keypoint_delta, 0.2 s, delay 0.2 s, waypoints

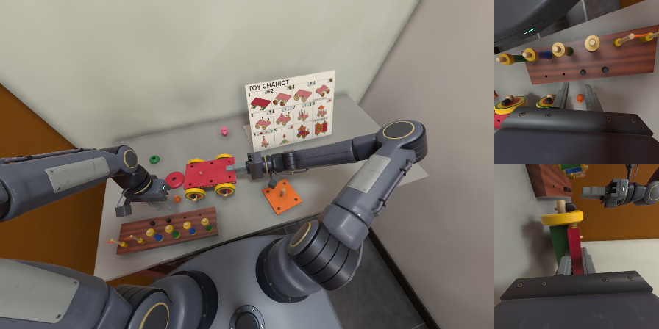R -63 579 372, -99 14 -9, -14 -99 -1, 17. L -266 567 226, 16 98 -10, -99 17 4, 31. Base. Camera 669, 0 82 57, 100 0 0

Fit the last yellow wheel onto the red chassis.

R499513492498487512501507513 L516528471459496522461513520 B500500500
